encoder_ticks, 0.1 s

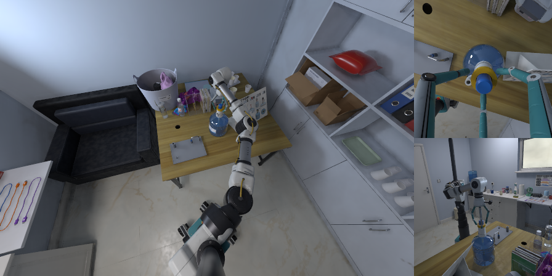R joints 93 62 -71 54 78 -106 118, 569 -682 313, 1 0 -100, -59 -80 -1, 68, tips 0 -41 200, 35 21 200, -34 21 199. Torso joints 363. Base. Head -43 57. Camera 54 -60 1125, 39 -36 -85, -68 -73 0
3104,2749,1239,2667,2940,846,3386,68,0,-41,200,35,21,200,-34,21,199,363,0,0,2048,1559,2701

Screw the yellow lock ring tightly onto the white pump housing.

3119,2748,1213,2661,2955,850,3009,68,0,-41,200,35,20,200,-34,21,200,363,0,0,2048,1559,2701
